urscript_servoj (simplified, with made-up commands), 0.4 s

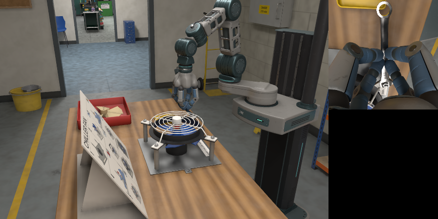R joints 65 -71 5 121 0 54 -115, 440 -117 117, 0 0 -100, -51 86 0, 10, tips 0 -12 155, 17 0 156, 0 17 157, -10 0 157. Torso joints 598. Base. Camera 1180 838 597, -51 -77 -38, -83 55 -1
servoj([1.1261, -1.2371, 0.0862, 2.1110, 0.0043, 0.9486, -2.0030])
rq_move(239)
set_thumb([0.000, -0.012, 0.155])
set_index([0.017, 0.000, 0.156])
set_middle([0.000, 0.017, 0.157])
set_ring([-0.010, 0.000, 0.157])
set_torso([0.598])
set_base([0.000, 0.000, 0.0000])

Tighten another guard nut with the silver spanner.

servoj([1.1164, -1.2638, 0.0101, 2.2020, 0.0031, 0.9351, -1.6769])
rq_move(255)
set_thumb([0.000, -0.001, 0.148])
set_index([-0.007, 0.000, 0.142])
set_middle([0.000, -0.010, 0.141])
set_ring([0.016, 0.000, 0.139])
